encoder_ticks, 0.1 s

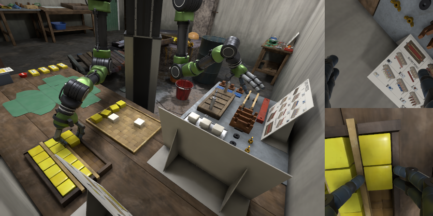R joints 3 3 98 -25 -69 -140, 534 -291 45, 0 0 -100, -75 66 0, 47, tips 0 -33 146, 12 32 147, -12 32 147. L joints 36 1 134 -32 -110 -43, 416 548 287, 61 56 -56, -77 25 -59, 126, tips 0 75 145, 12 -74 147, -12 -74 147. Torso joints 650. Base. Camera 1061 21 622, -80 12 -58, 7 99 11
2086,2081,3166,1765,1258,452,47,0,-33,146,12,32,147,-12,32,147,2458,2059,3577,1687,794,1564,126,0,75,145,12,-74,147,-12,-74,147,650,0,0,2048

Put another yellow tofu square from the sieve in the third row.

2085,2081,3190,1768,1236,443,48,0,-33,146,12,32,147,-12,32,147,2458,2059,3577,1688,794,1564,126,0,75,145,12,-74,147,-12,-74,147,650,0,0,2048
